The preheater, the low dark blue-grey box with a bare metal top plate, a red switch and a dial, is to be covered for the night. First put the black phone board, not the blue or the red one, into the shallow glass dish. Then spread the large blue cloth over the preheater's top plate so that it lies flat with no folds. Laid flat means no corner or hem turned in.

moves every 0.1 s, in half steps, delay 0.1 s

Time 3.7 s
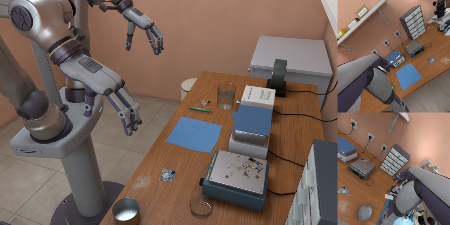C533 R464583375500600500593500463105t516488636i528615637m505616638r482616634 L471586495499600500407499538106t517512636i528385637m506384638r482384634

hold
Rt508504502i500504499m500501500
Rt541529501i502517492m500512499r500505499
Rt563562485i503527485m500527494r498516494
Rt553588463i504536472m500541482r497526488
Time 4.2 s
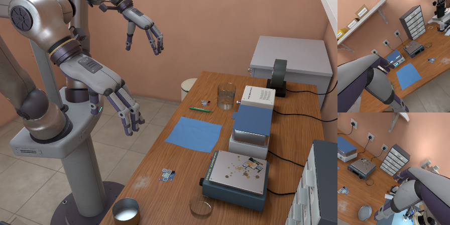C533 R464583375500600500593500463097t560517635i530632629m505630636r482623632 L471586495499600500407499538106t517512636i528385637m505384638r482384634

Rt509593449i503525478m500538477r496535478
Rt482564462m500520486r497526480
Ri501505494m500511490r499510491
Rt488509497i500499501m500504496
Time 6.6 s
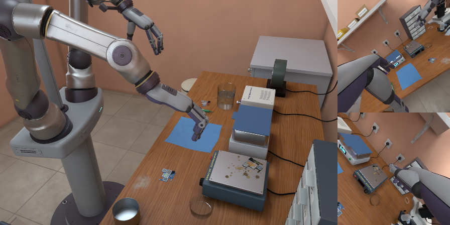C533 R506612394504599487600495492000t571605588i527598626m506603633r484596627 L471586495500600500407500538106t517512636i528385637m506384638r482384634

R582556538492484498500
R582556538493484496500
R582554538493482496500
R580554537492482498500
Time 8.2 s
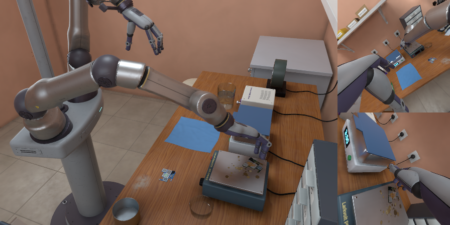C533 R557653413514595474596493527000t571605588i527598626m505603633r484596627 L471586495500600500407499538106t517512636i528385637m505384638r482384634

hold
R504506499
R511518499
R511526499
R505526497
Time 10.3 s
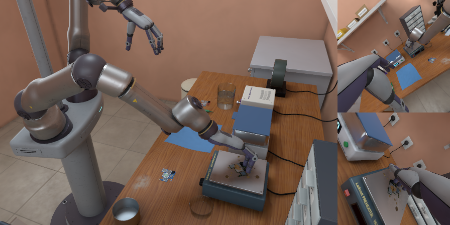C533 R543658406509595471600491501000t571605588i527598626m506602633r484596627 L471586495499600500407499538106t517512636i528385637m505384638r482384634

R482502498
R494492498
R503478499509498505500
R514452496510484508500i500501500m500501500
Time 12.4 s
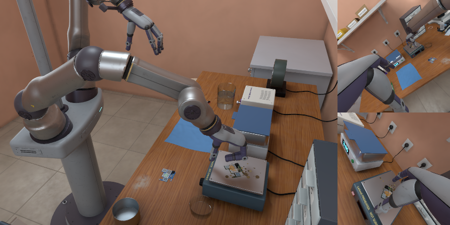C533 R541647405501600495600499509063t526497638i528612638m506540603r489535596 L471586495499600500407499538106t517512636i528385637m506384638r482384634

Rt492493498r500496493
Rt495498499
Ri500499500r500499498
R502502501t500506501i500494501
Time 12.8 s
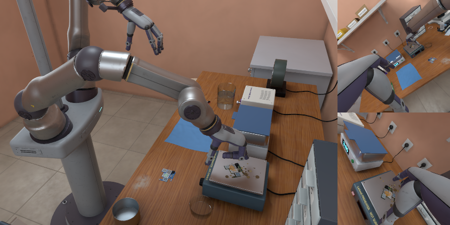C533 R541647405501600495600499509071t517488636i528614637m506537599r489531588 L471586495499600500407499538106t517512636i528385637m506384638r482384634

R504504501502500501500t500511501i499489501
R504506499504502501500t500515501i499487500
R505508497t500513500i499489500
R506508500502502501500t500510497i499490495
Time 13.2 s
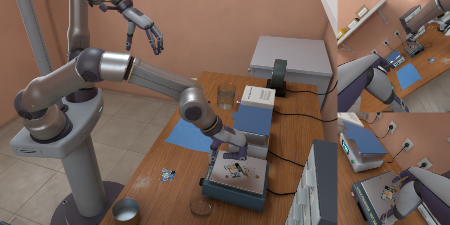C533 R542648405501600497600500508051t517502637i527601638m506537599r489531588 L471586495500600500407499538106t517512636i528385637m505384638r482384634

R508508501504502501500t500510490i499488486
R509510499504502501500t500514480i499487477
R509512497504502501500i500490482
R509512499504502501500t499502491i500496490
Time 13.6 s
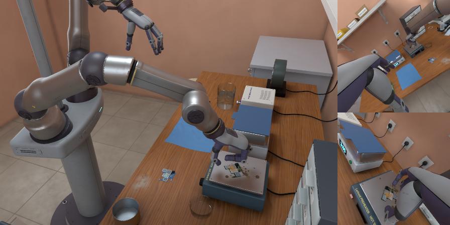C533 R544650405500600499600500506025t518519622i526585620m505537599r489531588 L471586495500600500407499538106t517512636i528385637m506384638r482384634

R509514499506504502500t500500498i500500499
R509514499506504502500t500501499i500498498m500499498r500500499
R509512497504502501500t500501500i500501500m500500499r500500501
R509512499504502501500t500502500i500498499m500499499r500500499
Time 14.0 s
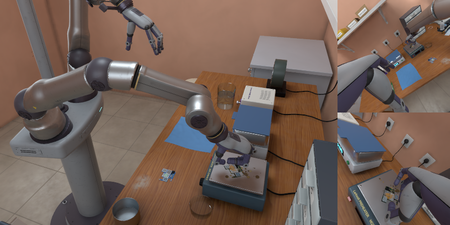C533 R546653405498600503600501504022t517520617i526582614m505536598r489531588 L471586495500600500407499538106t517512636i528385637m505384638r482384634

R507512498t500501499i500501500m500500501r500500501
R504512499t500501499i500500499
R504508499i500501500
R504508499502502501500
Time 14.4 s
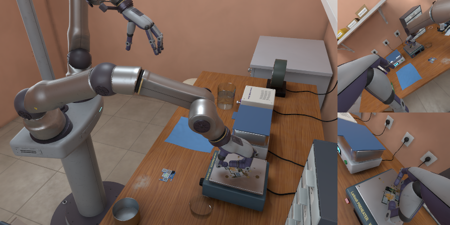C533 R547655405498600504600502503021t517522616i526582614m506536598r489531589 L471586495500600500407499538106t517512636i528385637m505384638r482384634

R503508499
R503506499i500499500
R503504499
R500504500
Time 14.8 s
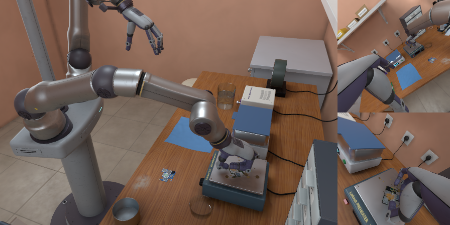C533 R548657405498600505600502503021t517522616i526582614m505536599r489531589 L471586495500600500407499538106t517512636i528385637m506384638r482384634

R500502500
hold
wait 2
R501504498500498500500
R502508494500496500500
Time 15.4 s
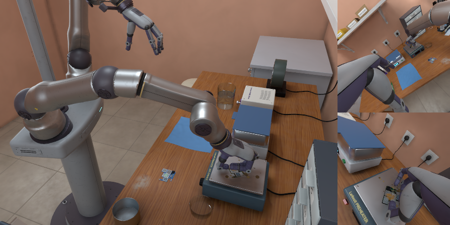C533 R548658404498600505600502503020t517522616i526582614m506536599r489531589 L471586495500600500407499538106t517512636i528385637m506384638r482384634

R501510490500496500500
R501512490500496500500
R501514492500496500500
R501516496
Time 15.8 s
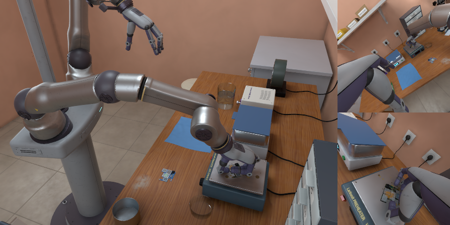C533 R548659403498600505600502506020t517522616i526581614m506536599r489531589 L471586495500600500407499538106t517512636i528385637m505384638r482384634

R500520500
R497522501
R497520501
R499518502t500498501
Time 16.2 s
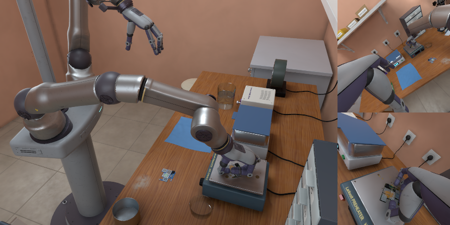C533 R548660402498600505600502506019t517523615i526581614m506536599r489531589 L471586495500600500407499538106t517512636i528385637m506384638r482384634

hold
hold
Rt500498501
Rt500497501
hold
hold
hold
Rt500497501
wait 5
Rt501497501
hold
hold
hold
hold
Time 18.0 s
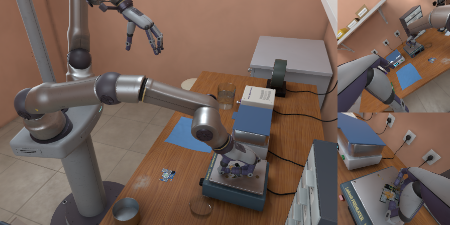C533 R549659402498600505600502506020t517522616i526581614m505536599r489531589 L471586495500600500407499538106t517512636i528385637m506384638r482384634

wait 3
R497518501t501502499i500496500
Rt500504498i499495500
Rt500504498i499495500
R500514500t500504498i500495500
Rt500504499i499495500
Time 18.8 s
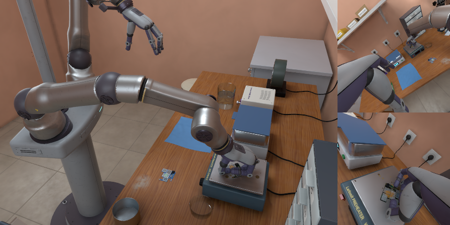C533 R548660402497600505600502506013t517527614i525576614m505536599r489531589 L471586495500600500407499538106t517512636i528385637m506384638r482384634

Rt500501500i500500501
Rt501502499i500498499m500500498r500500498
R497514501t501503499m500498495r500498495
Rm500498495
R499514502t500502500i500497499m500498495r500499495
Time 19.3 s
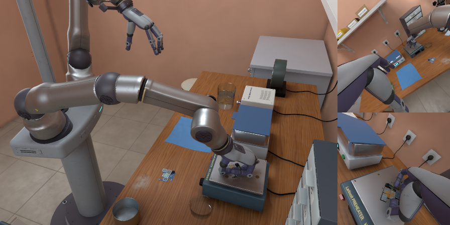C533 R548660402498600505600502506012t517527613i525576614m506535595r489530585 L471586495500600500407499538106t517512636i528385637m505384638r482384634

Rm500498495r500499495
Rm500498495r500499495
Rm500499495r500499495
Rt501504499i500496498r500500496
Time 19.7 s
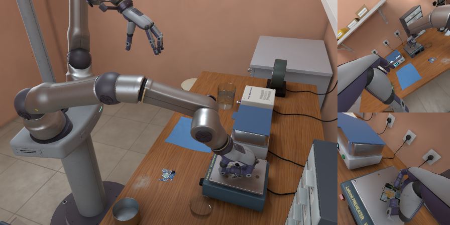C533 R548660402498600505600502506011t517527613i525576614m506533589r489528579 L471586495500600500407499538106t517512636i528385637m506384638r482384634

R499510502t501506499i500494498m500500496r500500496
R499506502m500499495r500500496
Rm500499495r500500496
Rm500500496r500500496
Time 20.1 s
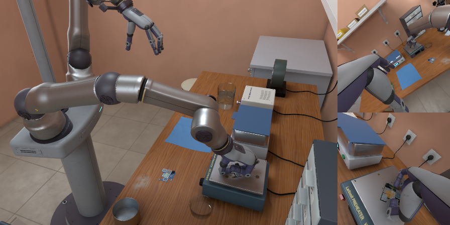C533 R548660402498600505600502506010t517527613i525576614m505532583r489528574 L471586495500600500407499538106t517512636i528385637m505384638r482384634

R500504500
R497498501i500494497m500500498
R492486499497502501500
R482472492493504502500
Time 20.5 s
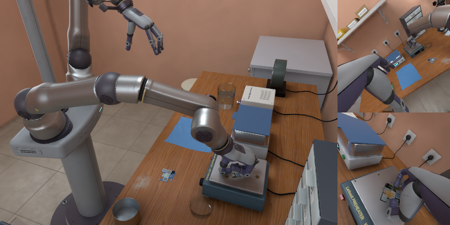C533 R548660402497600505600502506010t517527614i525576614m505532580r489528571 L471586495499600500407499538106t517512636i528385637m505384638r482384634

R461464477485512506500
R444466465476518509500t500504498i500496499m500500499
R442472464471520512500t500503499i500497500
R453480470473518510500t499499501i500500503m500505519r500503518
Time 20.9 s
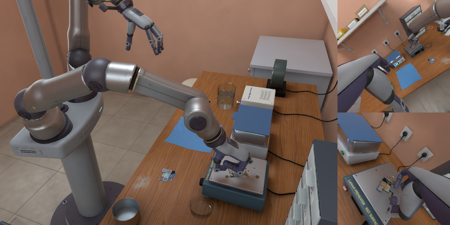C533 R538653396492599492600507496001t518533612i525569611m506532579r489528571 L471586495499600500407499538106t517512636i528385637m505384638r482384634

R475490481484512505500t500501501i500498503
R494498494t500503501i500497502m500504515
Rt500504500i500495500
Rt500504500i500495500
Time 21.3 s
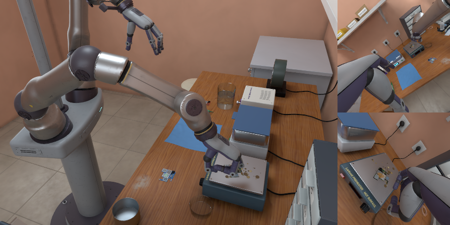C533 R533651393488598483599510488000t518536613i524566614m505536598r489531588 L471586495499600500407499538106t517512636i528385637m506384638r482384634

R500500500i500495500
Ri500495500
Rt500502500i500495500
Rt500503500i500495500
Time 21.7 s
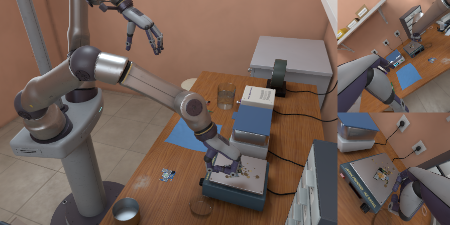C533 R533651393488598483599510488000t518539613i524560614m506536599r489531589 L471586495500600500407499538106t517512636i528385637m505384638r482384634

Rt500504500i500496500
R503500503503500499500t500495500i501509500
R511502510505500497500t500489500i502516500
R520504515510500495500t500485503i502519500
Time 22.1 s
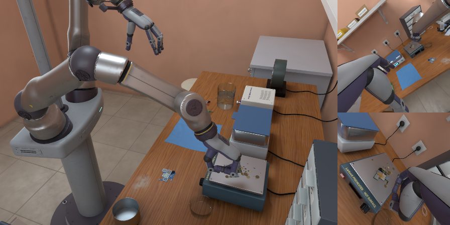C533 R534651393488598485599510488000t518539613i524562614m505536599r489531589 L471586495500600500407499538106t517512636i528385637m506384638r482384634

R529506522513500494500t500485503i502516500
R532504525515500492500i501510500
R533506528518498491500
R532508523516500490500
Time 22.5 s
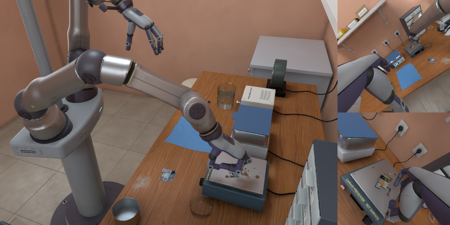C533 R540652399493600495599506489020t518522616i526581614m505536599r489531589 L471586495500600500407499538106t517512636i528385637m506384638r482384634

R531512521515500492500
R525512514512500496500
R515516505508500496500
R506516500
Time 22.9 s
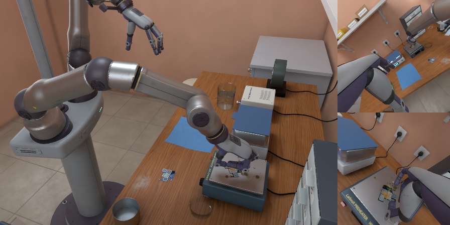C533 R547654403498600504599502490021t518521616i526582614m506536599r489531589 L471586495500600500407499538106t517512636i528385637m506384638r482384634

hold
R500502500
hold
hold
R501504498
